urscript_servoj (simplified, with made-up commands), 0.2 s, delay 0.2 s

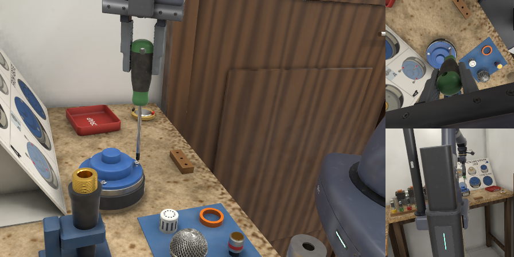R joints 9 26 88 0 66 81, 480 -64 228, -1 0 -100, -100 -1 1, 33. Torso joints 518. Camera 401 496 392, -1 -91 -42, -99 -3 11
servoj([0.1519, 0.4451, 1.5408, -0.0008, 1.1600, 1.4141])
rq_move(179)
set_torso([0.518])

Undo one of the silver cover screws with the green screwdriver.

servoj([0.1468, 0.4399, 1.5500, -0.0086, 1.1526, 2.3072])
rq_move(201)
